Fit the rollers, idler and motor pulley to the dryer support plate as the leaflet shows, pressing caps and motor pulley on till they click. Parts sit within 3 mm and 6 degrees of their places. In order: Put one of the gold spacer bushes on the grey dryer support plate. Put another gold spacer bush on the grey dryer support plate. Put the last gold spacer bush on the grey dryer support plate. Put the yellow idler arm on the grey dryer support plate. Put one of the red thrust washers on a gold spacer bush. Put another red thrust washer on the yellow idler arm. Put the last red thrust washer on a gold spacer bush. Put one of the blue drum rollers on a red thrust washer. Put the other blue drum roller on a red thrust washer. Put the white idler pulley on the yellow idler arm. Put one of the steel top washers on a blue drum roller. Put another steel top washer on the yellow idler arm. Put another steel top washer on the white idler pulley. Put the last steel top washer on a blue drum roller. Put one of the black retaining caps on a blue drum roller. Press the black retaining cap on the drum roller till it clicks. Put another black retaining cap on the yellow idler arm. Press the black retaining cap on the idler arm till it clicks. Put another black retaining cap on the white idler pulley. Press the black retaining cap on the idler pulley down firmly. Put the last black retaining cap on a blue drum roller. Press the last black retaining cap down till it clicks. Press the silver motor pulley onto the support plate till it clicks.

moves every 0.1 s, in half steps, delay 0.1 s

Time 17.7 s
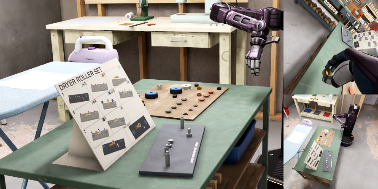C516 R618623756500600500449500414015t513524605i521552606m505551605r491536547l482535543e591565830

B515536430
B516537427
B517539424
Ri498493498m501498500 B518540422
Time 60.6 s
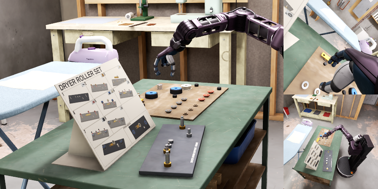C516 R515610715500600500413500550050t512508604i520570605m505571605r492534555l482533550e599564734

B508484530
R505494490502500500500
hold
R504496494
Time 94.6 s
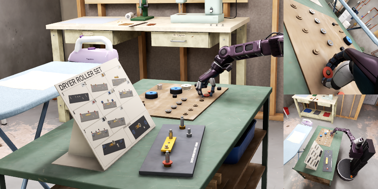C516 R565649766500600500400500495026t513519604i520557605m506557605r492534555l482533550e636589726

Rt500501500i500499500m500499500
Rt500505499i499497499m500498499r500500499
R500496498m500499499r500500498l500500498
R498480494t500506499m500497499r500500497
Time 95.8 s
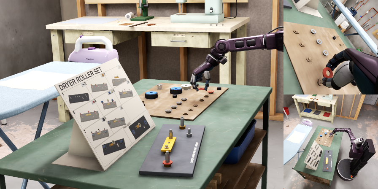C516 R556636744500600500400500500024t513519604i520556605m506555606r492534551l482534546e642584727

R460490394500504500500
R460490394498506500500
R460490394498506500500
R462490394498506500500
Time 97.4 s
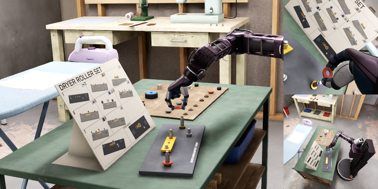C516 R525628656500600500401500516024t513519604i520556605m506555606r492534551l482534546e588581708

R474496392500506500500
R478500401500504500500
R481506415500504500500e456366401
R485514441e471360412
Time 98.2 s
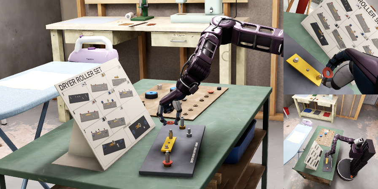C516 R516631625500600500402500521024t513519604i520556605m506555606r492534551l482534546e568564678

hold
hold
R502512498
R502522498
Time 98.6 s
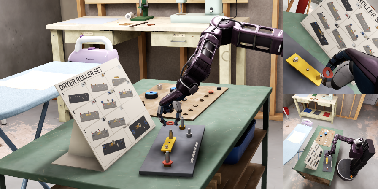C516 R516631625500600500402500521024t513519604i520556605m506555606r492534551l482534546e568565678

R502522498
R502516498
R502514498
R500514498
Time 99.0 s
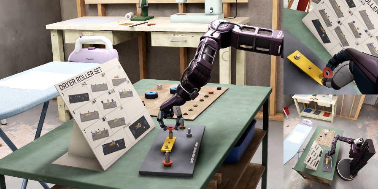C516 R517636625500600500402500521024t513519604i520556605m506555606r492534551l482534546e568567678

R500514498
R502516498
R502522498
R502526498
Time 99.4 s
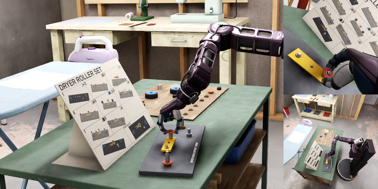C516 R517639625500600500402500521024t513519604i520556605m506555606r492534551l482534546e567570678

R502522498
R500514498
hold
hold
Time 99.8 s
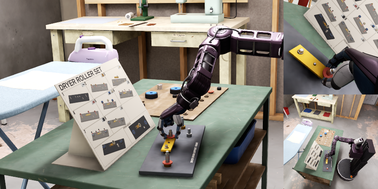C516 R516643625500600500402500521024t513519604i520555605m506555605r492534551l482534546e567573677

R502502498
hold
hold
hold
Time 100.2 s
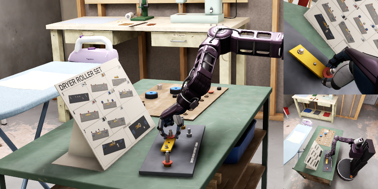C516 R517643625500600500402500521024t513519604i520555605m506555605r492534551l482534546e567573677

Rt500503500i500499500m500499500
Rt500501500i500499500m500499500
Rt500498500i500502500m500502500
Rt500496500i500505500m500505500
Rt500492500i500511500m500512500r500500501l500500501
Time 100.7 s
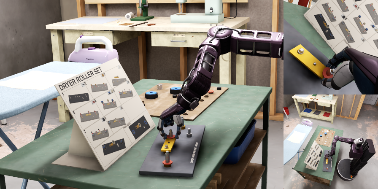C516 R517643625500600500402500521026t512517605i520556605m506555605r492534551l482534546e567573677

Ri500509500m500512500r500500502l500499502
Rt500498500m500507500
Rm500502500r500500502l500499502
R502488500m500499500r500500502
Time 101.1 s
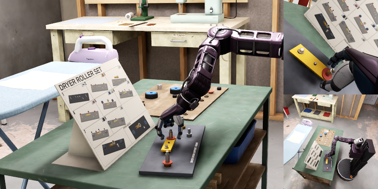C516 R517644625500600500402500521043t512511605i520566605m506567605r492534553l482533548e567573677

R502468500l500500502e504474502
R505448514e511462515
R510438537500502500500r500500501e524454537
R516448567e539460562
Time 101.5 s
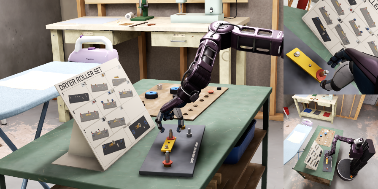C516 R517636628500600500402500521041t513513605i520566605m506566605r492534555l482533550e568569679

R523470593e550476579
R526490610e559490588
R528498614500502498500e565494584
R528498612
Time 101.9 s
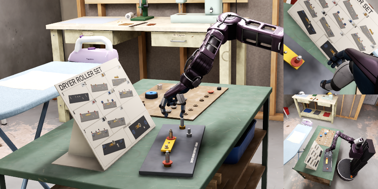C516 R522631648500600500402500522041t513513605i520566605m506566605r492534555l482533550e578563694

R530500610500502500500
R530500610502502500500
R530502610502504500500e581506561
R532504610e583504553
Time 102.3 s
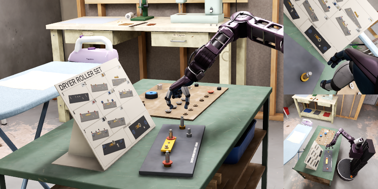C516 R528631672500600500403500523041t513513605i520566605m506566605r492534555l482533550e594564710

R532504610
R532504608500502500500
R534506610e584530537
R536506610e579532529
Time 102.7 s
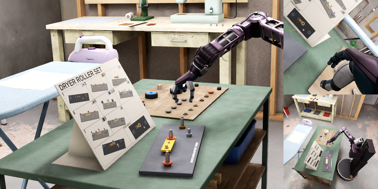C516 R535632695500600500403500525041t513513605i520566605m506566605r492534555l482533550e611566720

R536506610500502500500
R536506606500504500500
R538506606
R540506608502502500500
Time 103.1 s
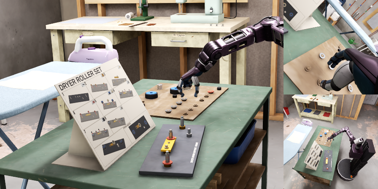C516 R542634718500600499404500527041t513513605i520566605m506566605r492534555l482533550e627572725

R542506609502502500500
R544506607
R544506605502502498500
R546506605
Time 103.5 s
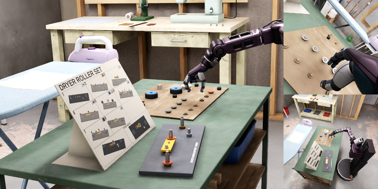C516 R551635741500600499404500528041t513513605i520566605m506566605r492534555l482533550e638576727

R548506603502502500500
R552506601
R554506599502502500500
R553510593
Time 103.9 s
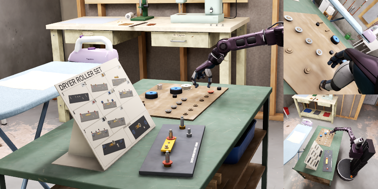C516 R562637763500600500404500529041t513513605i520566605m506566605r492534555l482533550e642579727

R549518581500502500500
R541524560
R528528538
R513524517
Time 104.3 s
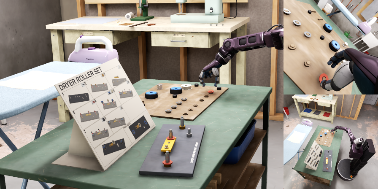C516 R572641779500600499405500530041t512513605i520566605m506566605r492534555l482533550e639581727

hold
hold
hold
R502498498
hold
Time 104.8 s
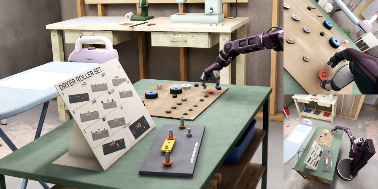C516 R573643780500600500405500530041t513513605i520566605m506566605r492534555l482533550e637583727

R500500498
R500512496
R502524496
R502524498
R500516498
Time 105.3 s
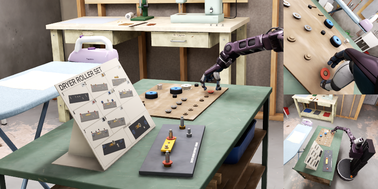C516 R573646780500600499405500530041t513513605i520566605m506566605r492534555l482533550e637584727

hold
hold
hold
R500500498t500505500i500495500m500496500
hold
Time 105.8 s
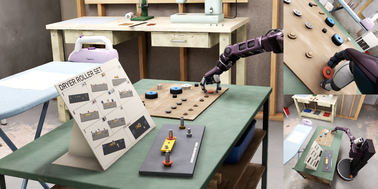C516 R573648780500600500405500530041t513513605i520566605m506566605r492534555l482533550e636585727

Rt500505500i500495500m500496500
Rt500505500i500495500m500496500
Rt500504500i500495500m500496500
Rt500504500i500495500m500496500
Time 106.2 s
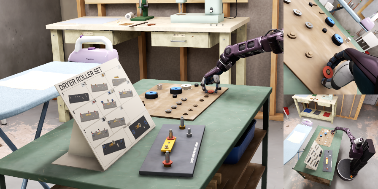C516 R573649780500600500405500530030t513518605i520560605m506561605r492534555l482533550e636585727

Rt500504500i500495500m500496500
Rt500500499i500499500m500496501
Rm500496501
Rt500502500i500498500m499500500
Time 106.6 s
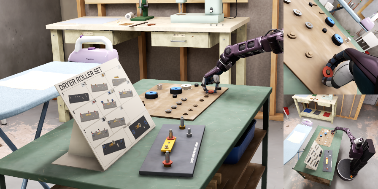C516 R573649780500600500405500530024t512520605i520557606m506557605r492534555l482533550e636585727

Rt501507499i500495499m500499499r500500499l500500499
Rt501508499r500500498l500500498
R498486494m500498499
R494468492r500500498l501500498e508480500
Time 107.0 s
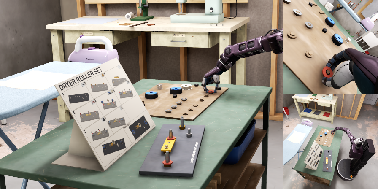C516 R573649780500600500405500530023t513520604i520556606m505556605r492534554l482533549e636585727

R485450477r500500498l501500498
R471442454r500500498
R456448429
R445460413
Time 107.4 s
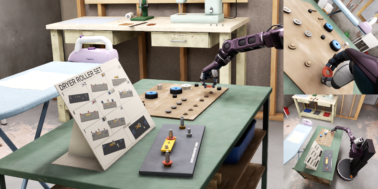C516 R570640776500600500405500530023t513521604i521556606m505556605r492534552l483533547e639580727

R443472403
R444478397500500500500
R446482393
R450482391e480482499
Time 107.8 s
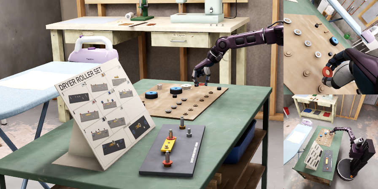C516 R558634757500600500405500530023t513521604i521556606m505556605r492534551l483533547e641577727

R456482389
R460480388
R464482388
R466482386
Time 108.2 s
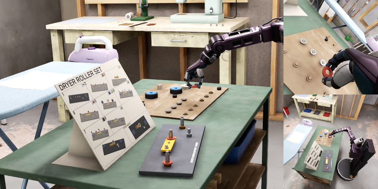C516 R548630734500600500405500530023t513521604i521556606m505556605r492534551l483533547e637574727

R472482386e456478494
R477482384
R482482389
R486484399
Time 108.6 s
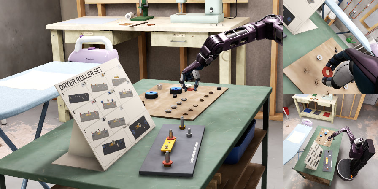C516 R542626711500600500405500530023t513521604i521556606m505556605r492534551l483533547e627570725

R491488417
R495492440
R498494462e478486491
R499496482
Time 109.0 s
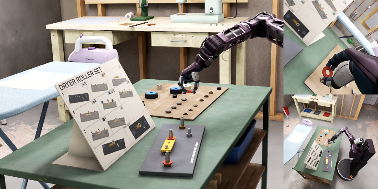C516 R540624693500600500405500530023t513521604i521556606m505556605r492534551l483533547e618567723

hold
hold
hold
hold
B500499501
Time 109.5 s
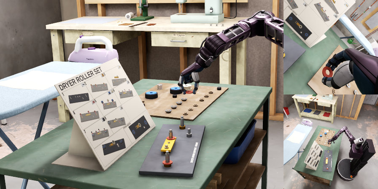C516 R539623691500600500405500530023t513521604i521556606m505556605r492534551l483533547e617566722

B498496507
B496489520
B493481535
B491473548
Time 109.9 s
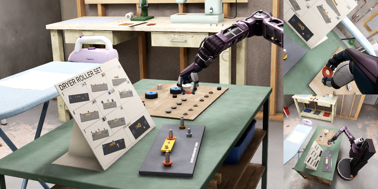C516 R538623690500600500404500528023t513521604i521556606m505556605r492534551l483533547e615566723

B489467558
B487462566
B486460571
B486459574
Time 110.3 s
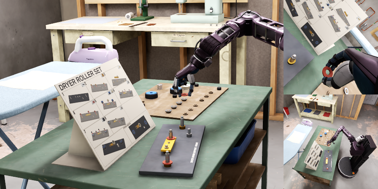C516 R533624682500600500400500508023t513521604i521556606m505556605r492534551l483533547e604566729

B487460572
B488462567
B489466560
B490472550
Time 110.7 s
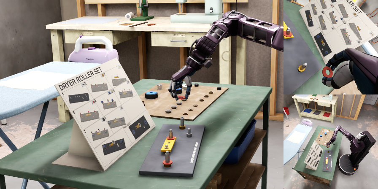C516 R529623673500600500401500487023t513521604i521556606m505556605r492534551l483533547e589566733

B492479538
B495487524
B498494511
hold
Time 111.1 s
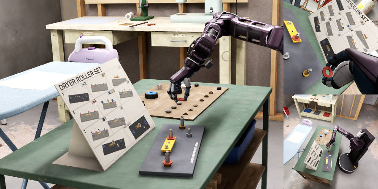C516 R529623668500600500403500477023t513521604i521556606m505556605r492534551l483533547e580566733

hold
hold
hold
R503508490
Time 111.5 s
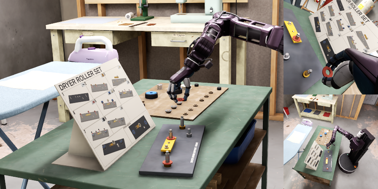C516 R528623667500600500403500477023t513521604i521556606m505556605r492534551l483533547e579566733

R503518478
R504524470
R504528468
R504524472
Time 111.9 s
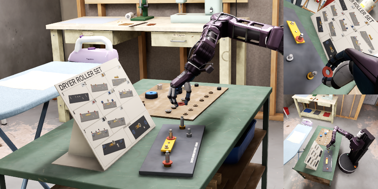C516 R529627663500600500403500477023t513521604i521556606m505556605r492534551l483533547e577567731

R503520478
R503512488
R502506494
hold
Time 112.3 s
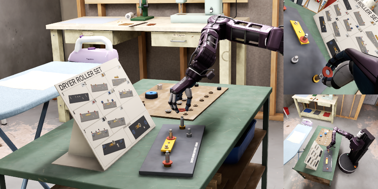C516 R529631660500600500403500477023t513521604i521556606m505556605r492534551l483533547e574568727

hold
hold
R502512502
R504522502
R504522502
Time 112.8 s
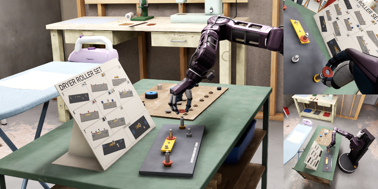C516 R529633660500600500403500477023t513521604i521556606m505556605r492534551l483533547e573569727

R502516500
R502514498
R502514498
R502514498
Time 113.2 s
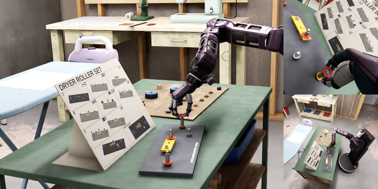C516 R529637660500600500403500477023t513521604i521556606m505556605r492534551l483533547e573571727

R500514498
R502520498e496504496
R502524498
R502526498t502505500i499495499r499501499l500501499
